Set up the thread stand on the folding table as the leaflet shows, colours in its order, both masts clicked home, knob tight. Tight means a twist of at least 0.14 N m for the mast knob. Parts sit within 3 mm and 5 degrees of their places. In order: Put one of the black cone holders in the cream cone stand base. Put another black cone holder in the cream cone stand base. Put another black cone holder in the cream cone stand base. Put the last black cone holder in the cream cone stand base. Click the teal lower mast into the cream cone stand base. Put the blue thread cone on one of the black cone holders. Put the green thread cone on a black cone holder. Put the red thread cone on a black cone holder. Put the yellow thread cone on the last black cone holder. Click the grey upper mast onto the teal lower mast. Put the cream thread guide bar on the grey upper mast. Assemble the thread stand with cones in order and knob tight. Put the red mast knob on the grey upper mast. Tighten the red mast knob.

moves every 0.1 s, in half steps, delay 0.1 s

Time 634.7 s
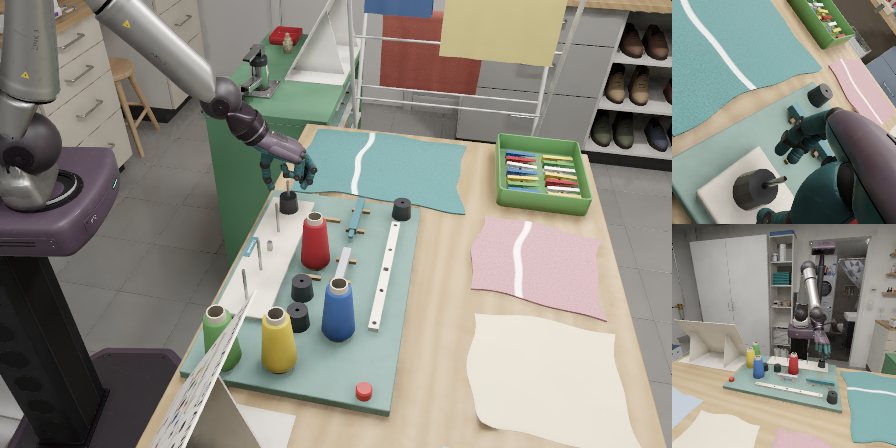C538 R476658491501600497598500521052t515514624i524580625m506580626r490540564l478539559e387543472

R596434494502504502500
R622482496502504502500
R638518494502506500500
R642538496502506500500
R640546496502506500500
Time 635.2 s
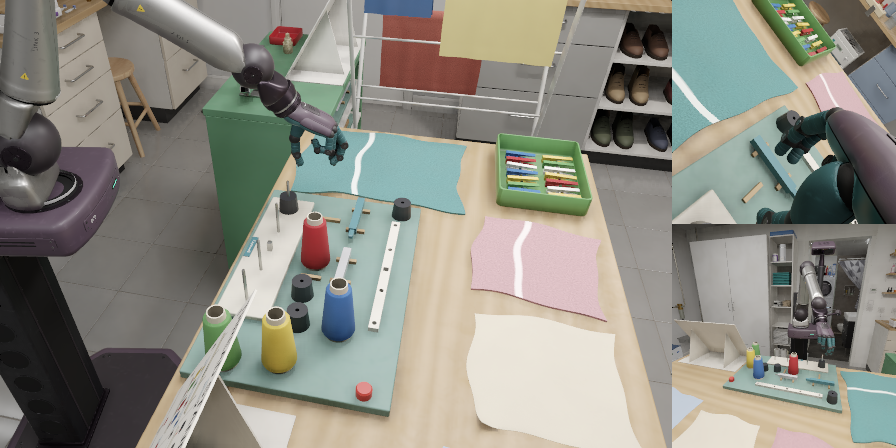C538 R497649490500600499598501518052t515514624i524580625m506580626r490540566l478539559e401548472

R640548494502506498500
R640550494502506498500
R634550495502506498500
R626550495502506498500
R600548496
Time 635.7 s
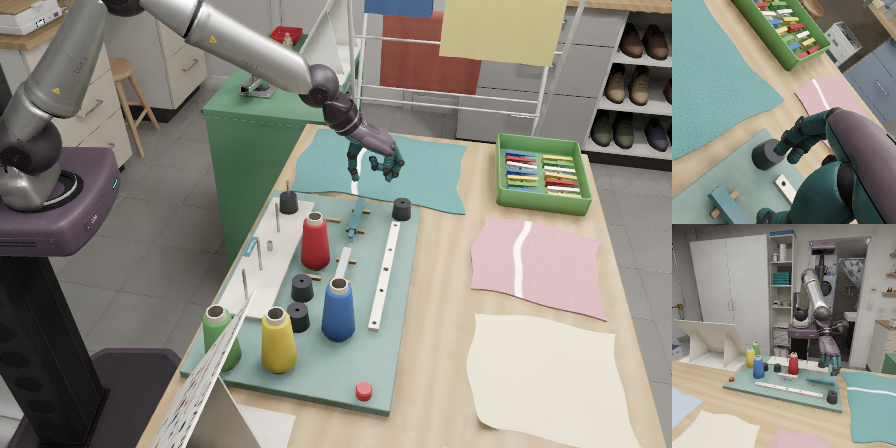C538 R524659490499600500599501514052t515514624i524580625m506580626r490540566l478539559e423565474

R566546497502504498500
R534538499
hold
R504510498
hold
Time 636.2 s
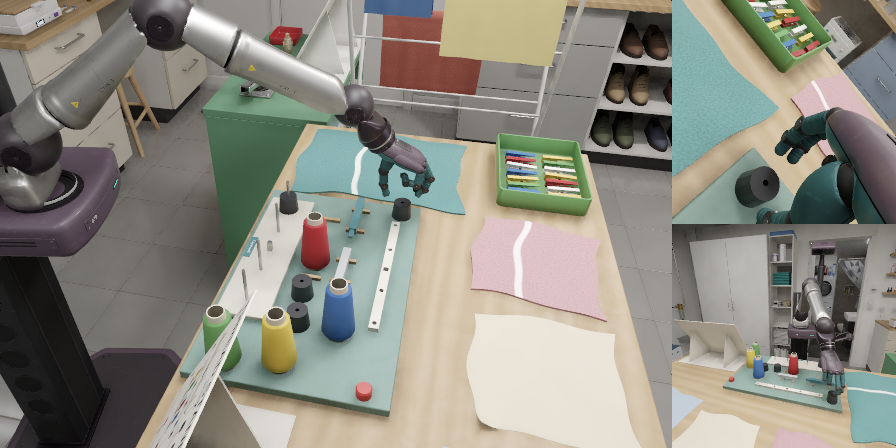C538 R536667489500600500599500512052t515514624i524580625m506580626r490540566l478539559e431573474

hold
hold
R498512498
R498526500
R498542500
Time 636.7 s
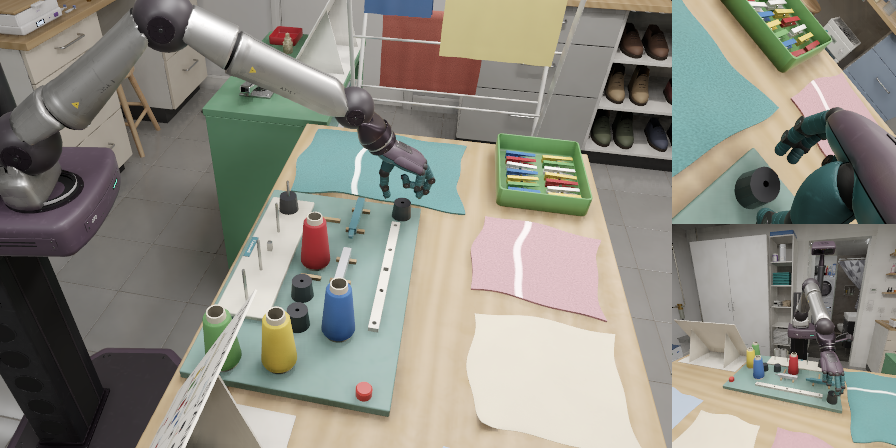C538 R536668489500600500599500512052t515514624i524580625m506580626r490540566l478539559e432574474

R498546500
R498540498
R498532498
R498518498
hold
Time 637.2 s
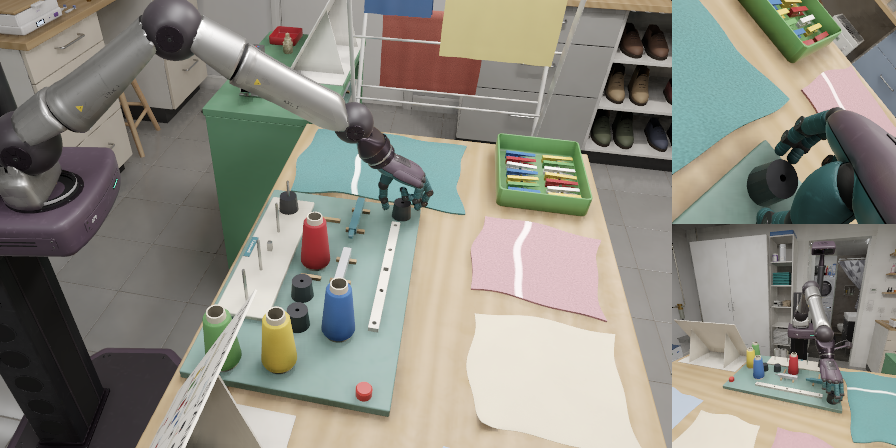C538 R536676489500600500599500512052t515514624i524580625m506580626r490540566l478539559e434578474

hold
Rt500506500i500494500m500494500
Rt500512500i500488500m500488500
Rt500512500i500488500m500489500
Rt500504499i500498499m500498499
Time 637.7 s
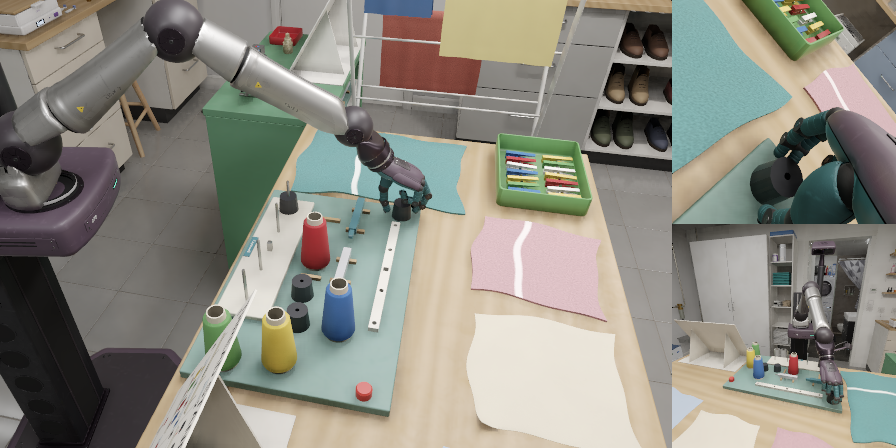C538 R536677489500600500599500512036t515521624i524572626m506572626r490540566l478539559e434578474

Rt501509498i499497499m500497498r500500498l501500498
Rt501516496i499494498m500494497r500500497
R498494498m500493498l501500497
R498478498t501515497i499491499m500492498r500500497
R498452498m500491498r500500497l500500498
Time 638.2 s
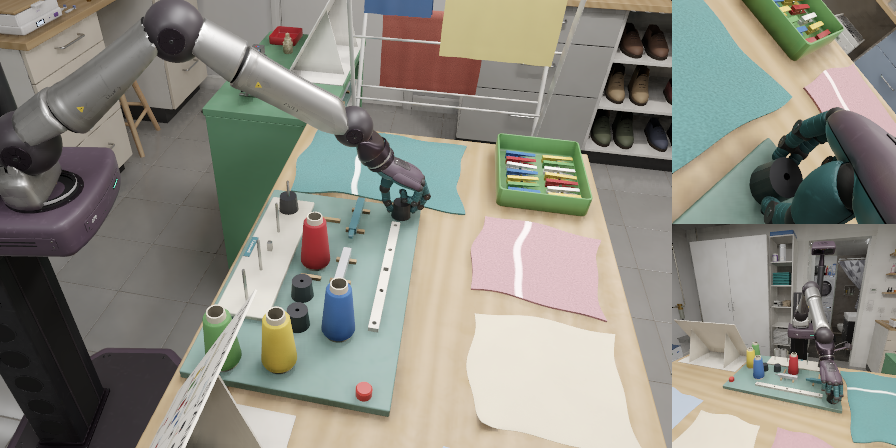C538 R536677489500600500599500512032t515524624i524571625m506571625r491540563l479539557e434578474

R493416495i499491498l500500498
R485388489i499492498r499500497l500500498
R461378474
R438386458t501516496m499493498r500501497l500501498
R412412440
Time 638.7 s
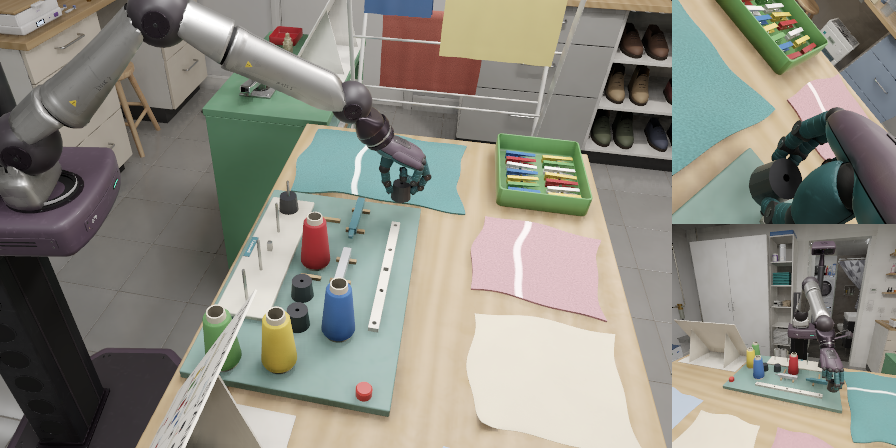C538 R533659488500600500599500512032t515523624i524570625m506570625r490540559l479540554e425566472

R392438428
R382460421r499501499l500501498
R375472420
R375478418
R373480418r500501499
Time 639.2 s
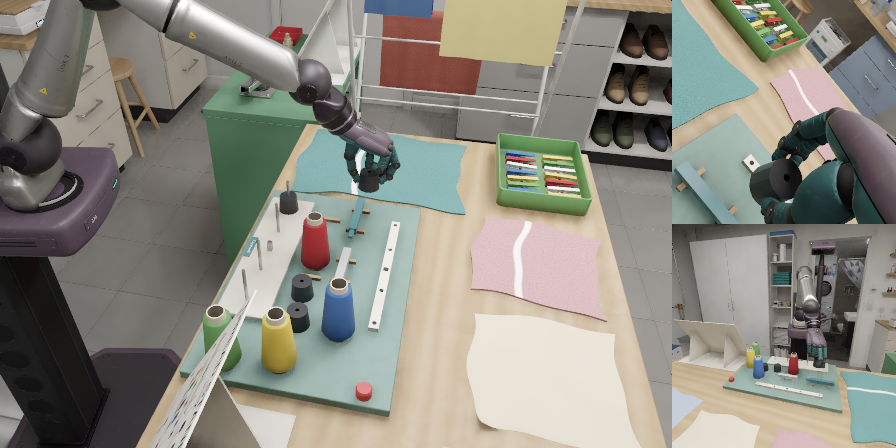C538 R512648474501600500599499512032t515523624i524570625m506570625r490542557l478541551e406551463

R373480418
R373482418
R373482418
R373482418
R373486418
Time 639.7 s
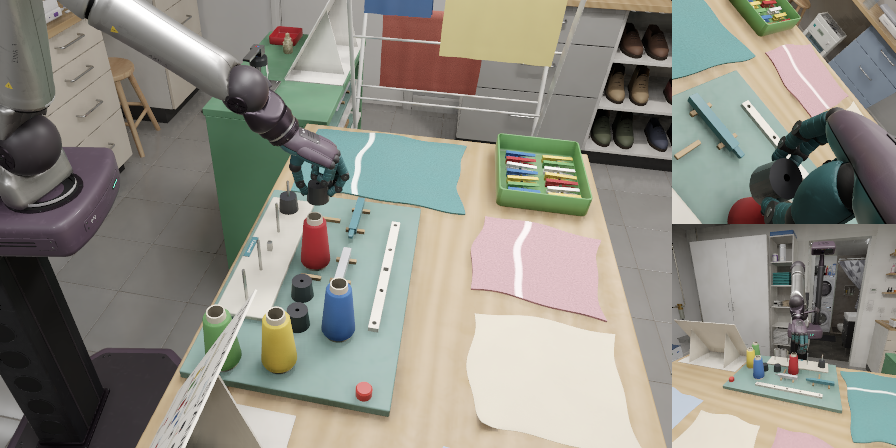C538 R487645458501600500599499512032t515523624i524570625m506570625r490542556l478541551e385543455

R378494422
R397522432
R421550450
R451562469
R474556482
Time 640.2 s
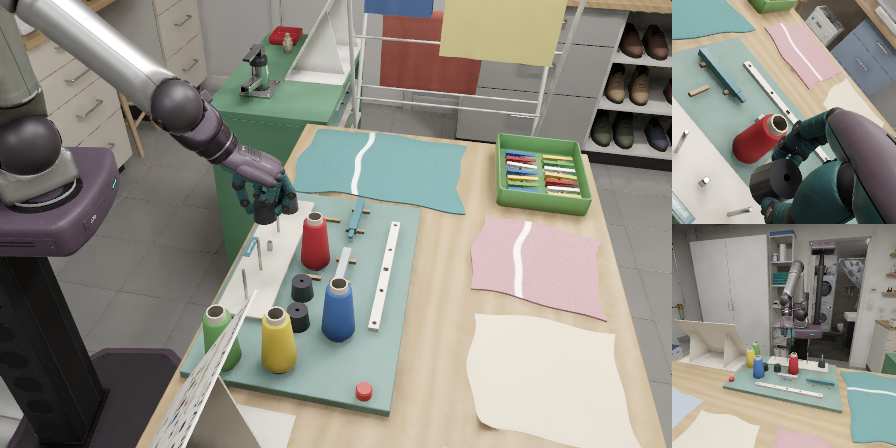C538 R466648445500600501599500512032t515523624i524570625m506570625r490542556l478541551e373540454

R487538493
hold
hold
hold
hold
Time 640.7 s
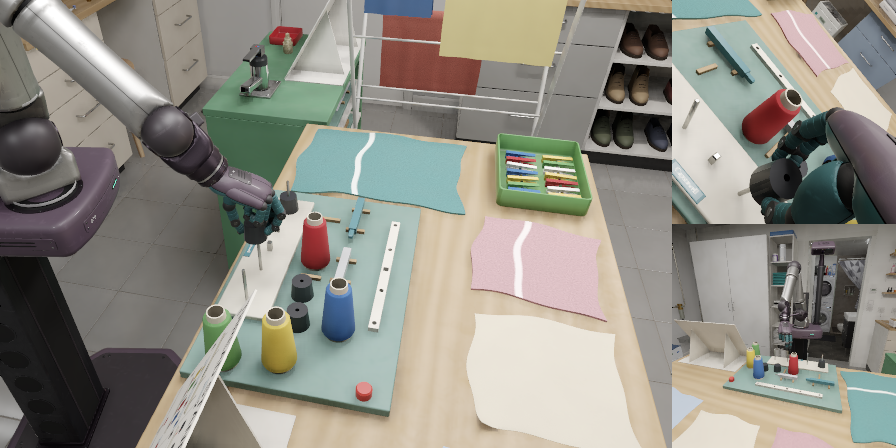C538 R464654443500600500599500512032t515523624i524570625m506570625r490542556l478541551e375541450

hold
hold
hold
R500500500
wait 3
R498498500
hold
hold
R500504500
R502512500502500500500
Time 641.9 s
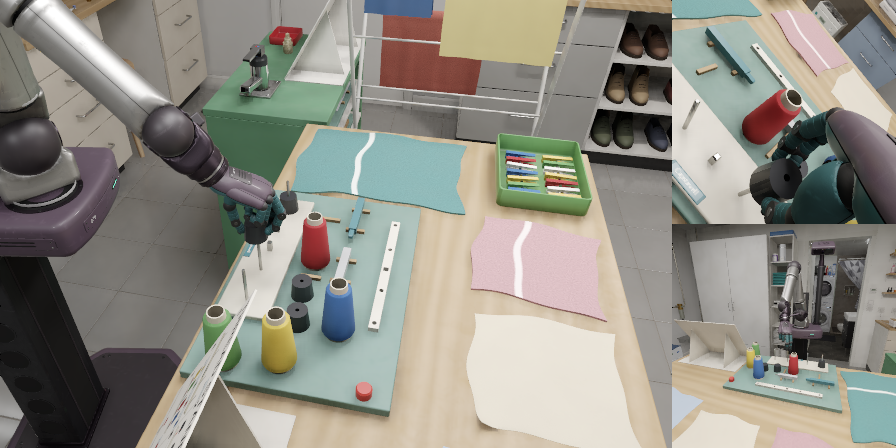C538 R464654443500600500599500512032t515523624i524570625m506570625r490542556l478541551e375541450

R502520500e518506482
R502530498e522510474
R500550498
R498570500
R498580500
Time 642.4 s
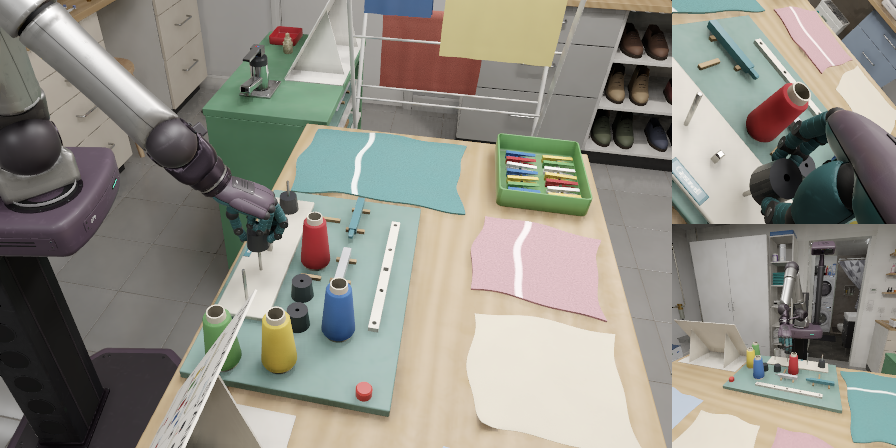C538 R465662443500600501599500512032t515523624i524570625m506570625r490542556l478541551e380544443

R498578500
R498560500
R498542500
hold
R498510500
